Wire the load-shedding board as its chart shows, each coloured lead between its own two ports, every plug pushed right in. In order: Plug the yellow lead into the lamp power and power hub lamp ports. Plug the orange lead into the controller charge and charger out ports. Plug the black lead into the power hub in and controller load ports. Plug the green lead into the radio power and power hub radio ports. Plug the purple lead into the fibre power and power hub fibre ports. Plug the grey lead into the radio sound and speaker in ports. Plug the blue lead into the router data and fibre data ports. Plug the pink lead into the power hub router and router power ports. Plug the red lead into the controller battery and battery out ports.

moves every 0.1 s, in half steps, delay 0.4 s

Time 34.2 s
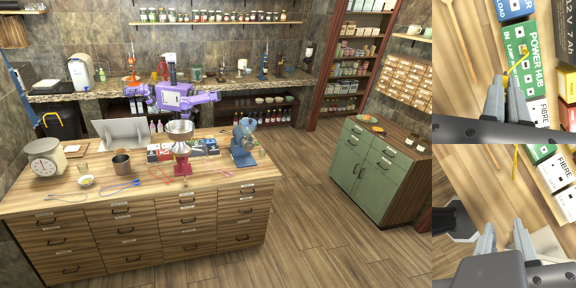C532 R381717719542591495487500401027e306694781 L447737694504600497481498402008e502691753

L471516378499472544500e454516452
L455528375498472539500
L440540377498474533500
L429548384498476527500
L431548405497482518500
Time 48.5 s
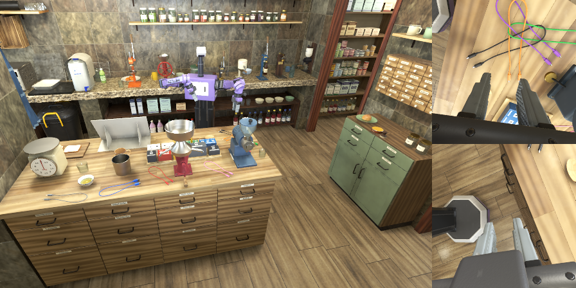C532 R461717787542591501503500400027e375694842 L551723745492600495549500413038e558686829

B545504568
L499500502 B542503563
B539503557
B536502553
R497498503 B532502547
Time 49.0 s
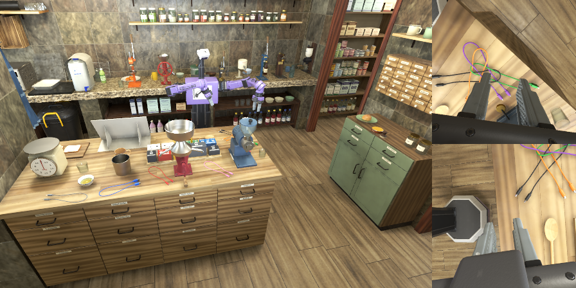C532 R498717765540591514533500405027e400694791 L597723751494600493572500431038e578686834

L497498501 B528502541
B524501534
R497498501 L497498501 B520501526
B516501521
L496496499 B511501516
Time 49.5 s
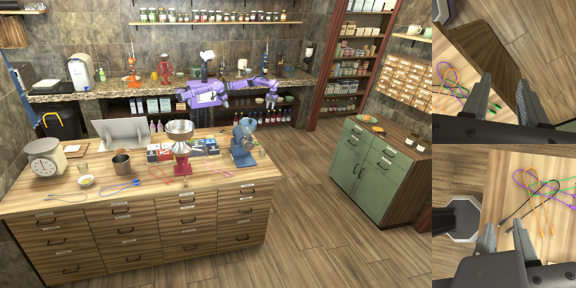C532 R529717756536591522552500415027e428694758 L628723763495600492586500449038e592686841

R496498501 L496498499 B507501509
hold
hold
hold
hold
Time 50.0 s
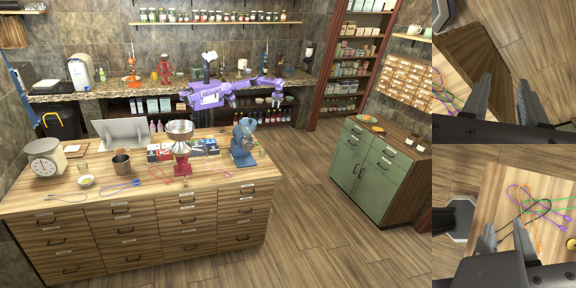C532 R542717753533591525560500420027e444694745 L640723769496600491590500456038e599686844

hold
hold
hold
hold
hold
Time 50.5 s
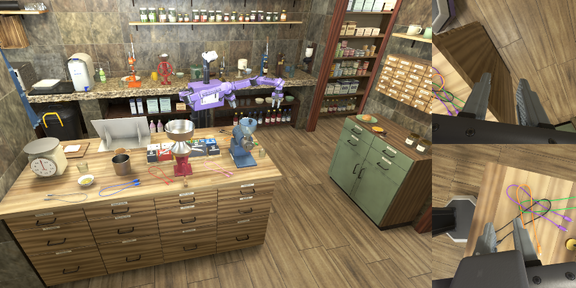C532 R542716753534591525560500420027e444694744 L640723769496600491590499456038e599686844

R500500500
hold
hold
hold
R492506498490496513511 B500500500
R483516493479492527500
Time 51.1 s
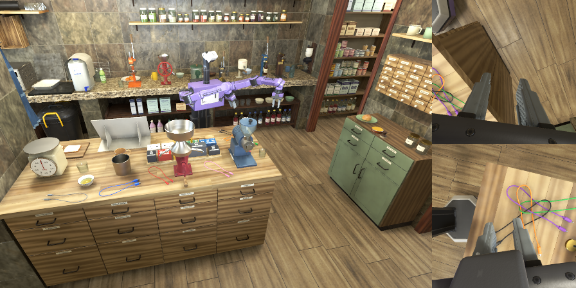C532 R542716753533591525560500420027e445694744 L640723770496600491590500457038e599686844

R475532486469488540500
R467548477460486546500
R462562467457486550500
R460572460455486549500
R460578454456486547500
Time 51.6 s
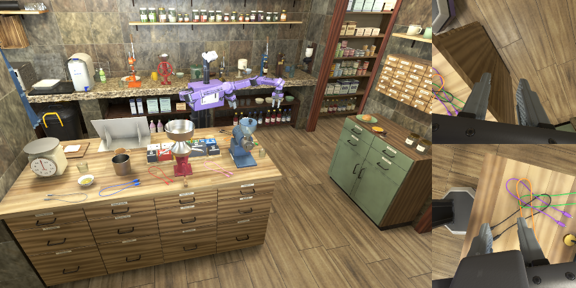C532 R541718752525595520562500422038e446692746 L640723770496600491590500457038e599686844

R462582453455484545500
R469588451455484543500
R474590450455486543500
R479594447454486540500
R485596447455486538500
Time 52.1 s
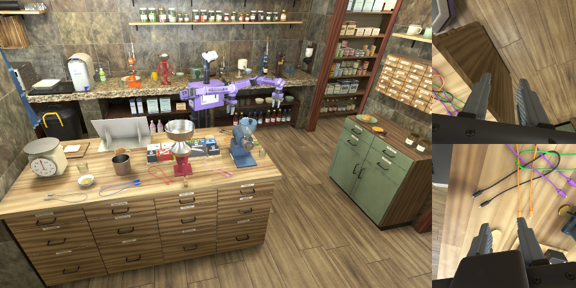C532 R534732745491599492570500429038e454683752 L640723770496600491590500457038e599686845

R492600451458486533500
R499600458464490527500
R503590470476492518500
R505576483
R506558494
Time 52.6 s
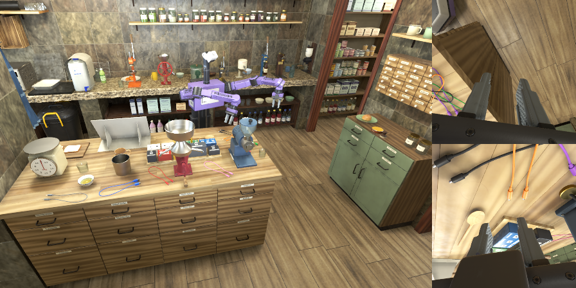C532 R529751735466585460577500436038e464685757 L641723770496600491590500457038e599686844

R504542499
R504526501
hold
hold
hold
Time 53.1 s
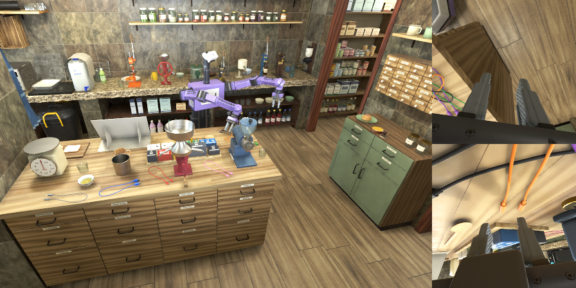C532 R529767730460575448579500439038e473694760 L641723770496600491590500457038e599686844

hold
R490508491500514500490
R481518479500526500500
R475526473500534500500
R475528471501532498500
R477528474501526498500
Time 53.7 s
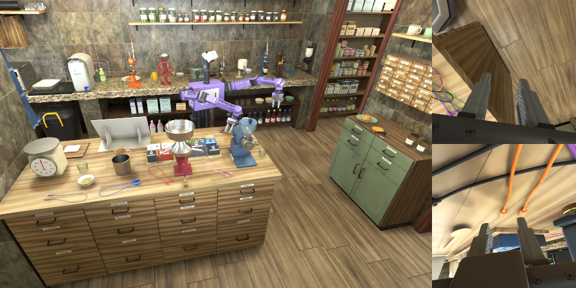C532 R530769730460575448580500439038e474696759 L640723770496600491590500457038e599686844

R478526476500520500500
R483524482500512500500
R488522486
R492522491
R494518494
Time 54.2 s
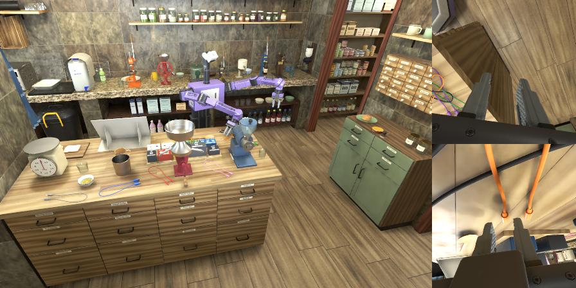C532 R526774725451576456566500425028e475701759 L641723770496600491590500457038e599686844

R497512497500500500500
hold
hold
R498504499500500500472
hold
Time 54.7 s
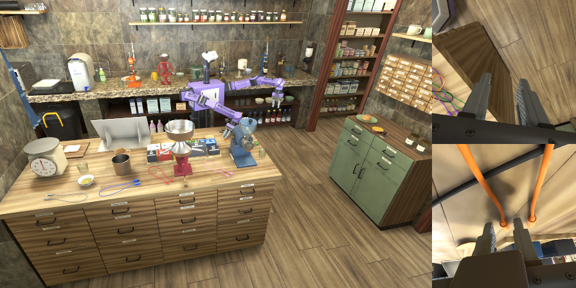C532 R523779722449576459562500422028e475705758 L641723770496600491590500457038e599686844

hold
hold
hold
hold
hold
hold
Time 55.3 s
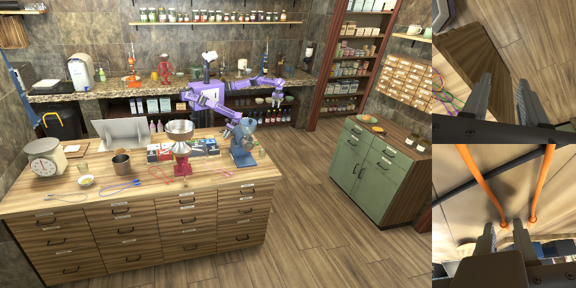C532 R523779722449576459562500422027e475706758 L640723770496600491590500457038e599686844

R500492500 L496502499505486497500
R499478502 L490508497509472497500
R501454509 L476516495516454495500
R504438522503502499500 L462524494520440496500
R506452556506506494500 L446530492524432497500
R503476591510510488500 L437536489526428498500
R497498616514514481500 L429540484527428500500
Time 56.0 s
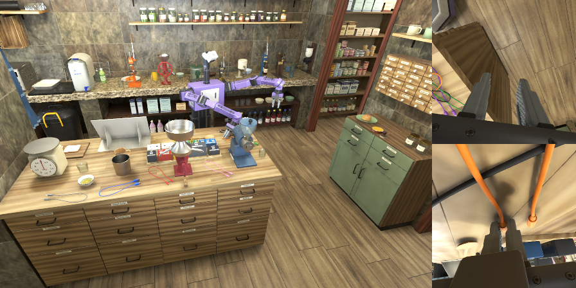C532 R523778722449576459562500422011e474705758 L640723770498600493593500462038e599685844

R488502626517518478500 L426542481526428504500e475500452
R477492621518520474500 L421544479525428506500e474506450
R470480610518522474500 L417542476523430507500e474510450
R464468587517522474500 L416542474522432509500
R465462565516520476500 L413540471521432513500
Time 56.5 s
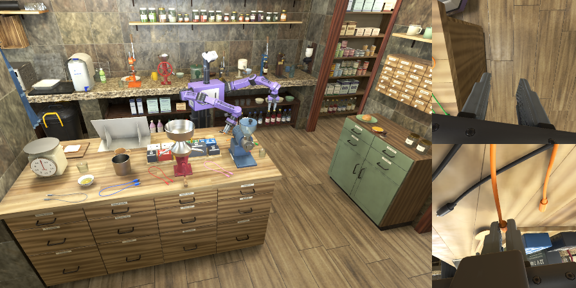C532 R524771735452580464559500419011e471698757 L630730768499600509600500507038e595682839

R473468540512516481500 L411540468519434514500
R483480522510510487500 L410540466518434516500
R493490510 L409540463516434517500
L409538461516434517500
R499498502500502500500 L408536459513436519500
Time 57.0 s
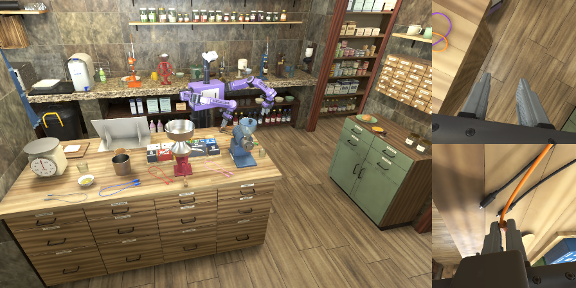C532 R518767755464591480547499412011e458697749 L613738763486597522584500554038e589684829

L406536458511436520500e500514492
L407534456508436521500
L405532456505436523500
L407532454504438522500
L406530452501438523500
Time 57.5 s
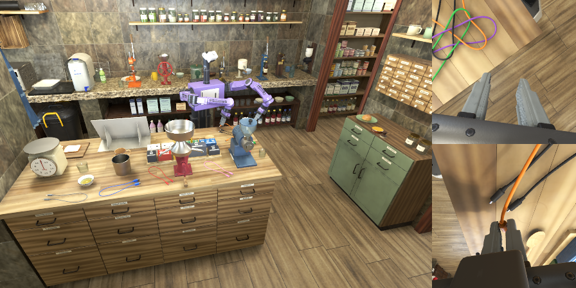C532 R516764758468594485543501410011e453697747 L595746755465591521551500586038e585687822

L407528450499438523500
L407526448497436522500
L408522446495436522500e512488521
L408522444493436521500
L409520442492436520500
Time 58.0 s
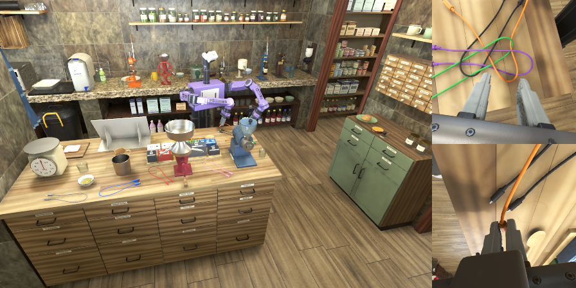C532 R516764758468594485543500410011e453697747 L575753746445583506509499600038e586688822

L412520441490438520500
R500500500 L415522438488442517500
L417526436490450513500
L429534444491466508500
L445540456
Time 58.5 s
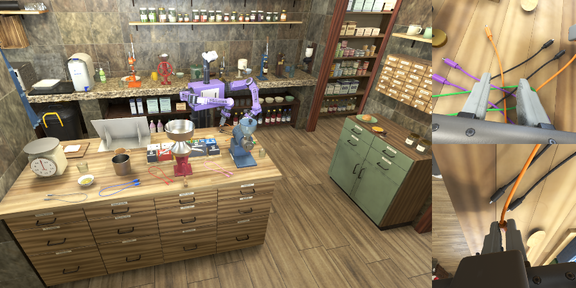C532 R516764758468594485543500410011e453697747 L556759735436574477465499594038e587686825

L465538472
L480532483
L492520493
hold
hold
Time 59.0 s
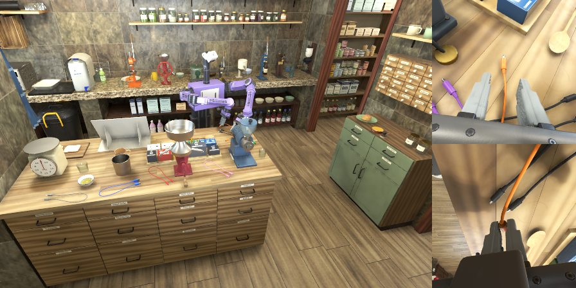C532 R516764758468594485543500410011e454697747 L540765723441566455438499579038e584687820

L498500499
hold
hold
L491470495500504500500
L480436490500508500500
L468398482499510502500
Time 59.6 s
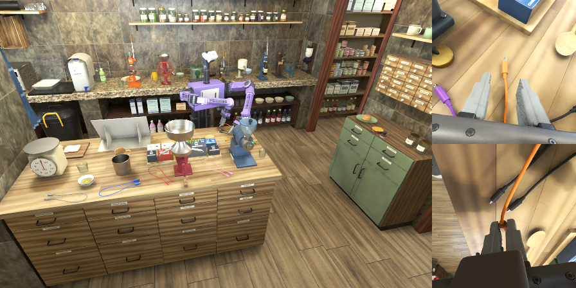C532 R516764758468594485543500410011e454697747 L538769721441566453438500578038e582690818

L461374477500512500500
L455360476500512500500
L455360476500510500500e460450500
L462388482500510500500
L476434488500510500500
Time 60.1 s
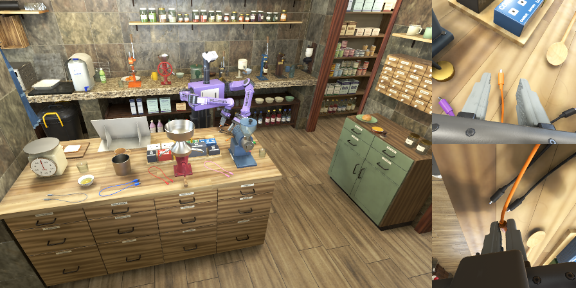C532 R516764758468594485543500410011e454697747 L535761720439566455440500580038e580686818

L501510503
L523578513
L537624522
L543638524
L537622522
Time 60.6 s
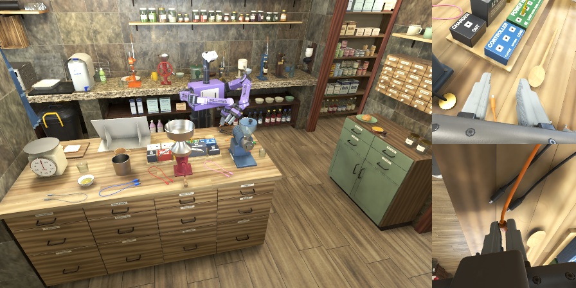C532 R516764758468594485543500410011e454697747 L527736715436566460447500585038e573677817

L528598519
L521576515
L517560512
L512540508
hold
